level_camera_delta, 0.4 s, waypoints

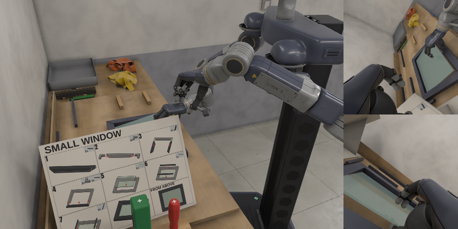R -50 678 1020, -55 81 -19, -77 -58 -26, 38, tips 15 18 124, 24 71 125, 7 71 125, -10 41 64, -22 40 58. L 37 417 757, -42 90 -7, 45 14 -88, 49, tips 15 -15 124, 24 -78 125, 6 -79 125, -10 -40 66, -22 -39 59. Base. Camera 749, 0 51 86, 100 1 0

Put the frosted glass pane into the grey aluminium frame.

R499499500502500494485t499507500i500499500m500500500r500500502l500500501 L500500500500500500499i500500500m500500500r500500500l500500500 B500500500
